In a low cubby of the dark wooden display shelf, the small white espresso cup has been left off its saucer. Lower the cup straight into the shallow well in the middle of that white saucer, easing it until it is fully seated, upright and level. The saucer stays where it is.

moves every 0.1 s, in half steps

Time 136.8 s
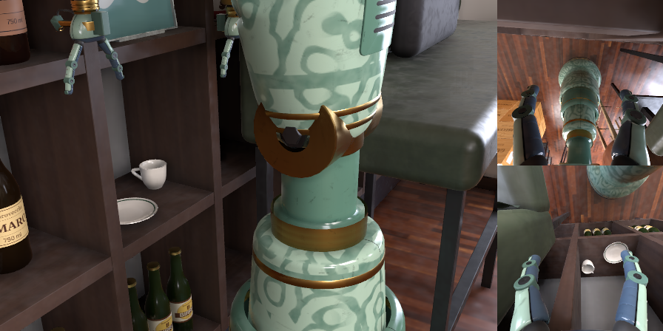C522 R493556514500600500446500416084t500451596i500549597e555521500 L442546449500600500554500584083t500550596i500451597e424502388

R502498498 L502498498
R494502487505506505500 L511498490
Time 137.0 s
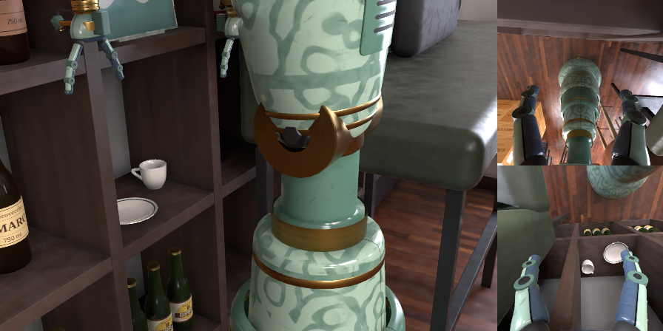C522 R493556514500600500446500416084t500450596i500549597e555521500 L442546449500600500554500584083t500550596i500451597e424502388

R482506472512514514500 L526498480
R472508459515520520500 L537500473
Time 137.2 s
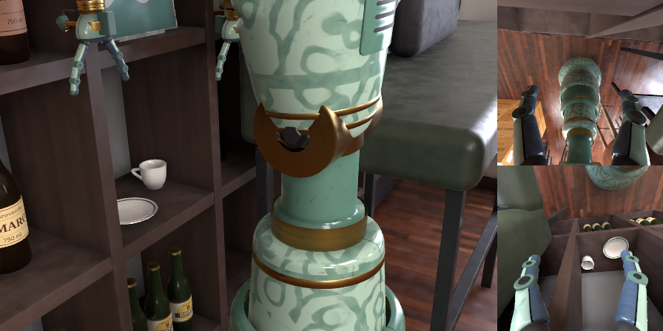C522 R490557511494600506441501419084t500450596i500549597e555522499 L446546447500600500554500584083t500550596i500451597e424502388

R470510458517522522500 L541500472
R480508468512516516500 L532498480
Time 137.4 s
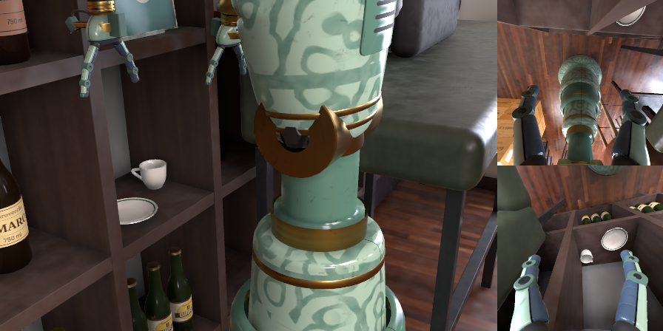C522 R487559507487598512435501424084t500450596i500549597e555525497 L450546444500600500554500584083t500550596i500451597e424503387

R492502485 L514498488
hold
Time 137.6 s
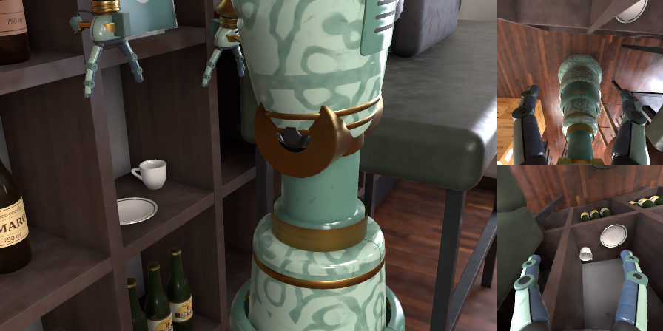C522 R487559506485598513434500425084t500450596i500549597e555526496 L451546443500600500554500584083t500550596i500451597e424503386

R500498498
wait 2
R501498496
L502498498
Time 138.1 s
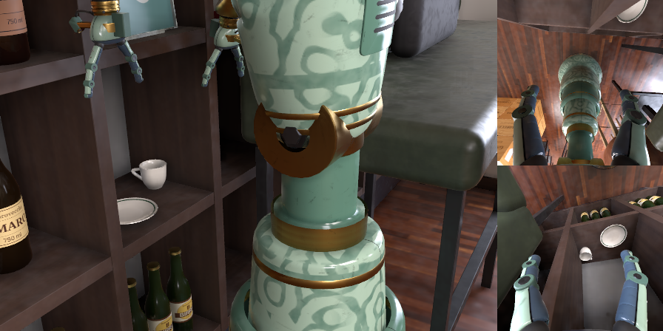C522 R486559506485598513434500425084t500450596i500549597e555526496 L450546443500600500554500584083t500550596i500451597e424503386

R501496496
L501498496
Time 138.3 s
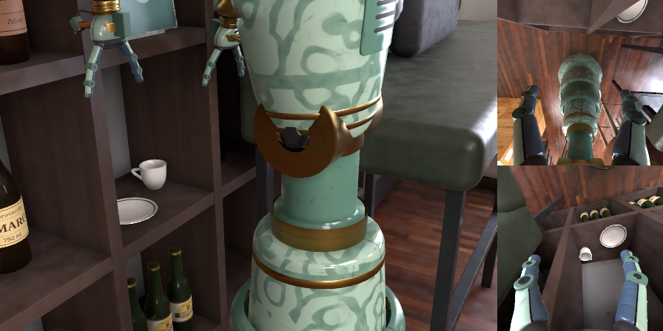C522 R486559505485598513434500425084t500450596i500549597e555526496 L451546443500600500554500584083t500550596i500451597e424503386

R502498498
hold
R502500498
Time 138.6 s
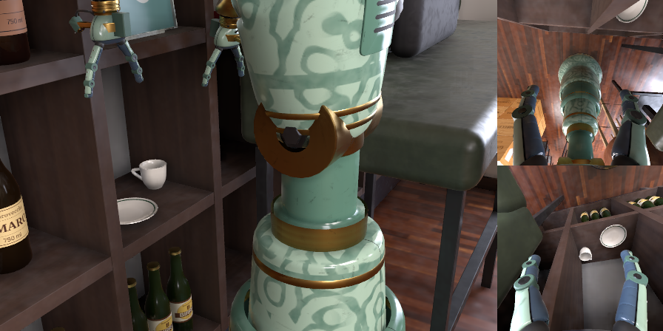C522 R487559505485598513434500425084t500450596i500549597e555526496 L451546443500600500554500584083t500550596i500451597e424503386

R502508498e498512498 L500508498e500514500
R502522498e498528498 L500522498e500532502
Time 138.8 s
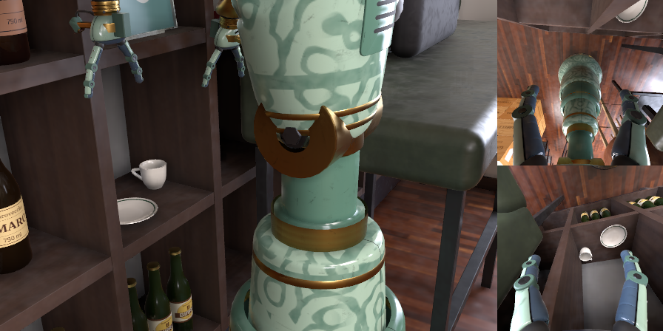C522 R487560505486598513434500425084t500450596i500549597e555527496 L451547443500600500554500584083t500550596i500451597e424504386

R502536498e498540500 L502538498e498548502
R500548498e498548498 L502548498e498556502
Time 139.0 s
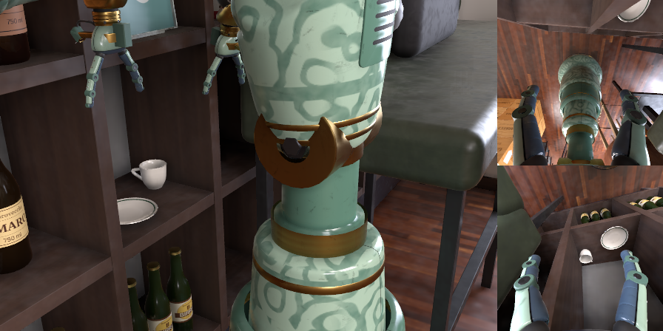C522 R487564505486598513434500425084t500450596i500549597e555531496 L451551443500600500554500584083t500550596i500451597e424509386

R500550498e498548498 L502552498e498558502
R502548498e498546498 L502548498e498554502
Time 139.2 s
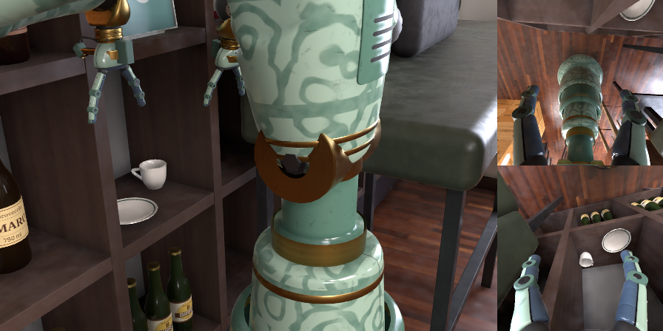C522 R487569505486598513434500425084t500450596i500549597e555536495 L451557443500600500554500584083t500550596i500451597e423516386

R502542498e498544500 L500542498e496550503
R502540498e496546501 L500542498e496548503
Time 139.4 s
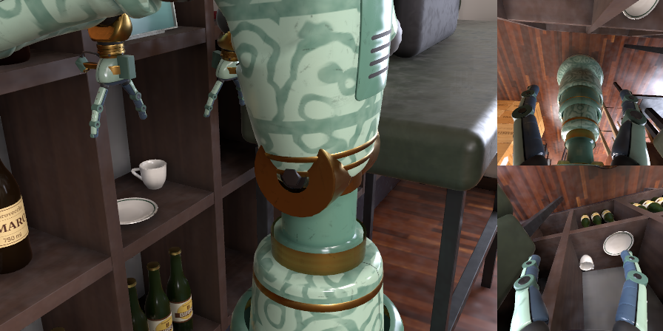C522 R487574505486598513434500425084t500450596i500549597e555541495 L451562443500600500554500584083t500550596i500451597e423521387

R500540498e496546501 L500542498e496550503
R499540496e496544501 L502540498e496550503
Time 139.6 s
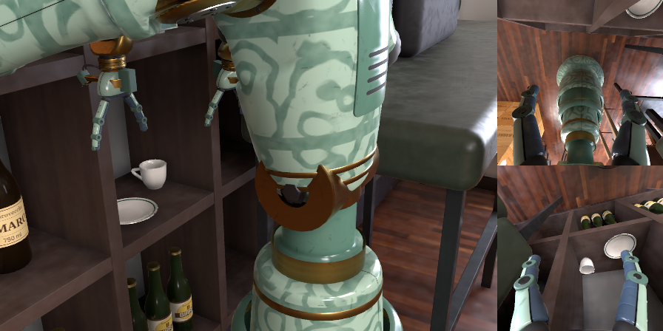C522 R487579505486598513434500425084t500450596i500549597e555546495 L450566443500600500554500584083t500550596i500451597e423526387

R502538498e498544500 L502538498e496548503
R502536498e498544500 L502536498e496546503
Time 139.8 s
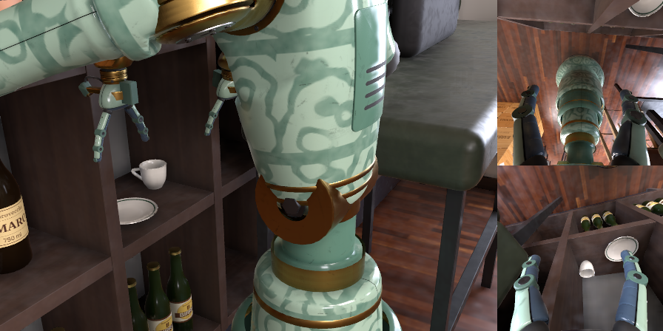C522 R487583505486598513434500425084t500450596i500549597e555550495 L451571443500600500554500584083t500550596i500451597e422531387

R500528498e496542503 L500528498e494542503
R500514498e497530505 L500514498e494530503
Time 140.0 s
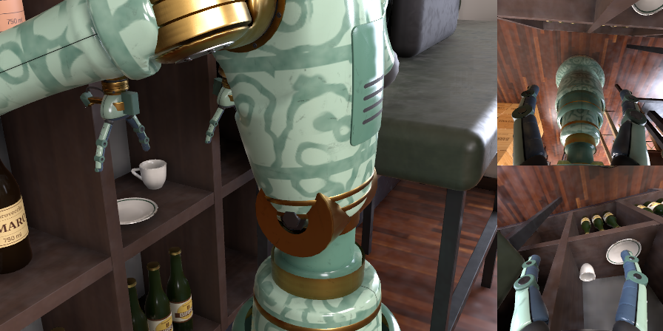C522 R487587505485598513434500425084t500450596i500549597e555555496 L451574443500600500554500584083t500550596i500451597e422536387

Re498514502
hold
